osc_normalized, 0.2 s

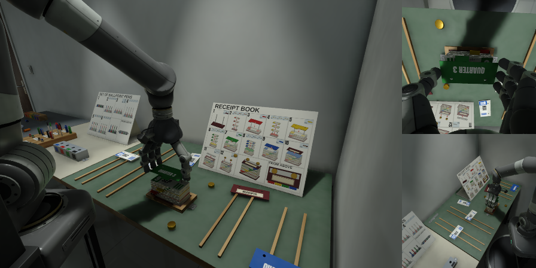R 279 -279 119, 0 0 -100, 48 87 0, 121, tips 0 -73 176, 30 70 178, 0 71 178, -30 71 178. Base. Camera -286 -435 449, 93 7 -35, 7 -100 -3

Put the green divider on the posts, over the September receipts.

[0.002, -0.002, -0.017, 0.000, 0.000, 0.000, -0.39, 0.000, 0.000, 0.000, 0.000, 0.000, 0.000, 0.000, 0.000, 0.000, 0.000, 0.000, 0.000, 0.000, 0.000, 0.000]
